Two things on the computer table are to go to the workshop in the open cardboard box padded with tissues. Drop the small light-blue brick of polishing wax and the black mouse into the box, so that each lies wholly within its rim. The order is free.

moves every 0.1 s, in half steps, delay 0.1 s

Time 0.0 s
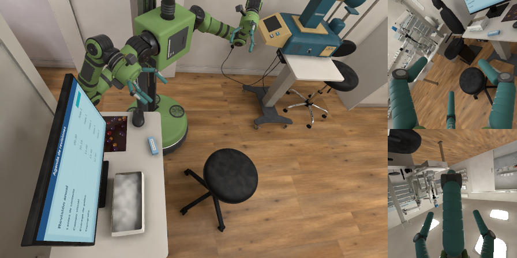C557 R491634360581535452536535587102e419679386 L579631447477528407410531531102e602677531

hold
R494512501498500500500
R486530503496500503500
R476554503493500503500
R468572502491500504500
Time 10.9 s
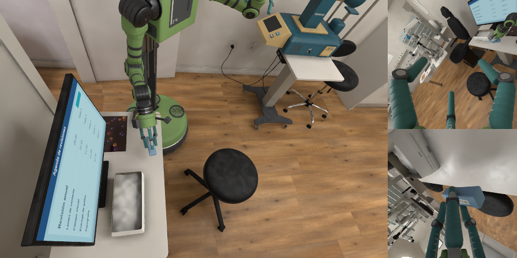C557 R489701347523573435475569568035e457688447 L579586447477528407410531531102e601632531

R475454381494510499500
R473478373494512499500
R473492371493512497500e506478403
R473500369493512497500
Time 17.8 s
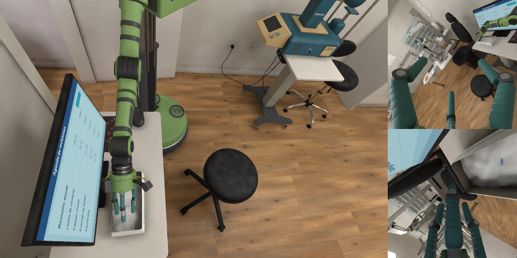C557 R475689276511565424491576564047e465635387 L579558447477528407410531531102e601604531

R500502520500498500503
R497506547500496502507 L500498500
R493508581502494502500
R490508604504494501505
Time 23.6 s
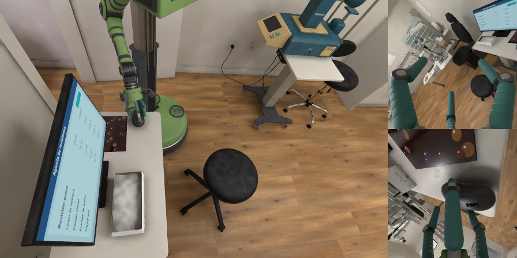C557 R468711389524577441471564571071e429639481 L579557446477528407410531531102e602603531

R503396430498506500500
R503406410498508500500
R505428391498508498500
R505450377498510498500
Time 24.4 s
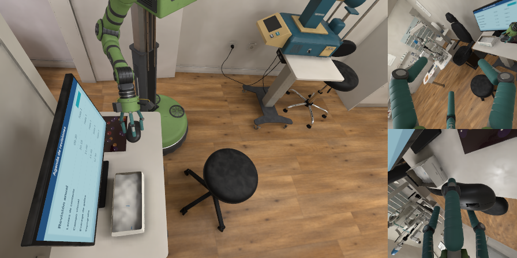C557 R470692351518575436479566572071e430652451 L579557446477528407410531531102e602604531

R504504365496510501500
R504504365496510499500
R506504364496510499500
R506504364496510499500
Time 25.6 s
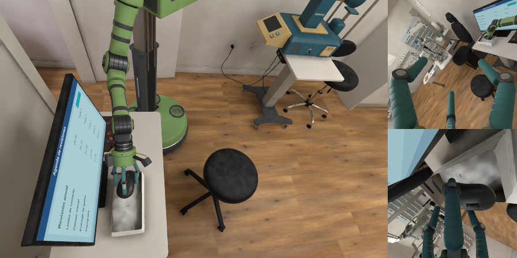C557 R472694300510572431490569571071e448649407 L579557446477528407410531531102e602603531

hold
hold
hold
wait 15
R501522496
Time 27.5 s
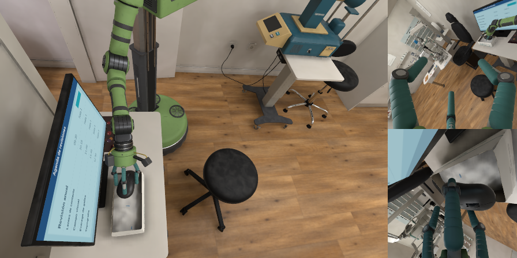C557 R472694300510572431490569571071e448649407 L579557446477528407410531531102e602603531

R502544491
R504566491
R503572493500500498500
R502566500
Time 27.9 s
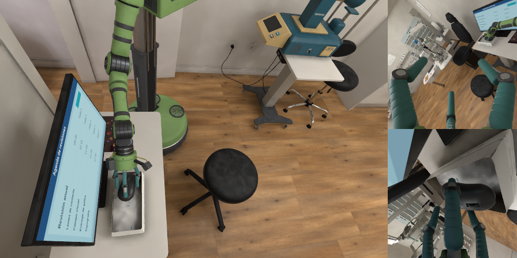C557 R472703299510572431490569571071e452649405 L579557446477528407410531531102e602603531

R501554504
R501534504
R499518504500500500510
R498506502500500500506
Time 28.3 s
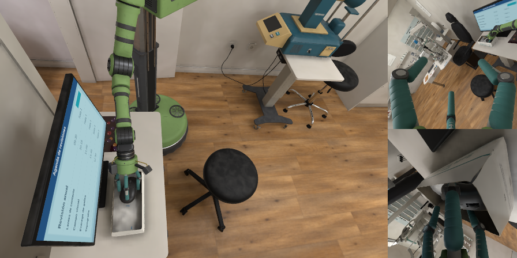C557 R472711299510572431490569571071e454649404 L579557446477528407410531531102e602603531

R500502500
R500504500
hold
L500500500
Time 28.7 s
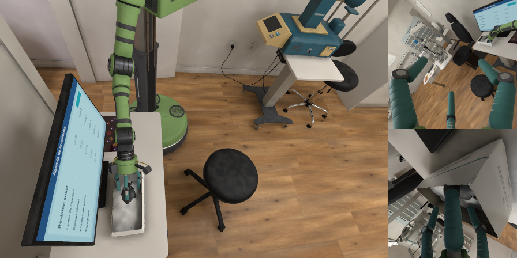C557 R472711299510572431490569571077e454648404 L579557447477528407410531531102e602603531

hold
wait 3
R499478506
R499452515500502502504
R500422531e468516545
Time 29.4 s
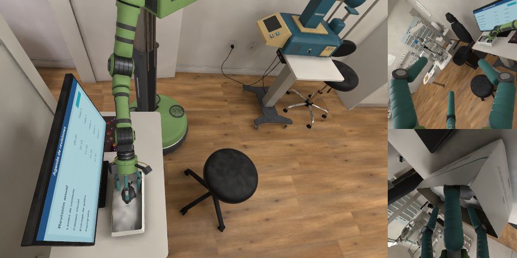C557 R472710300510572431490569571077e453649406 L579557446477528407410531531102e602603531

R505406546500502502517e463518552
R513406565
R520416573500500500512
R521436565
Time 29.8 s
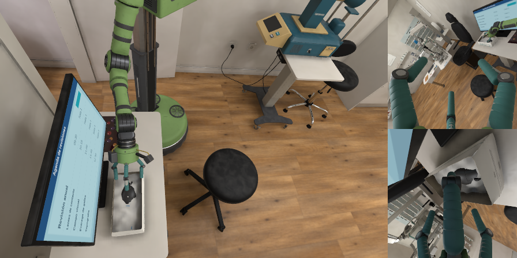C557 R473696307509572431490569571096e448652413 L579557447477528407410531531102e602604531

R518456550
R509476527
hold
R500498502
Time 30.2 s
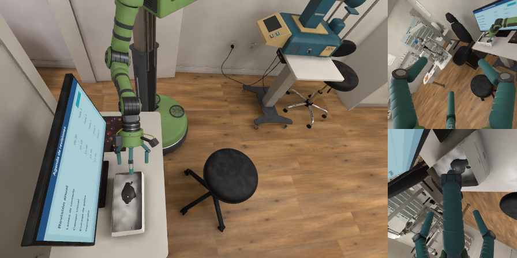C557 R476687316509572431490569571102e446654421 L579557447477528407410531531102e602603531

hold
hold
hold
hold
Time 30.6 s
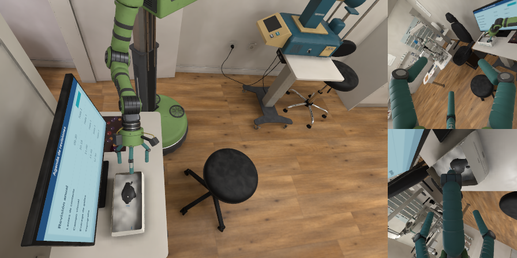C557 R476686317509572431490569572102e446654421 L579557447477528407410531531102e602603531

hold
hold
hold
hold
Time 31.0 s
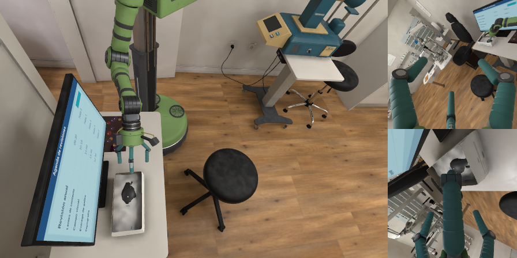C557 R476686317509572431490569572102e446654421 L579557447477528407410531531102e602603531

done
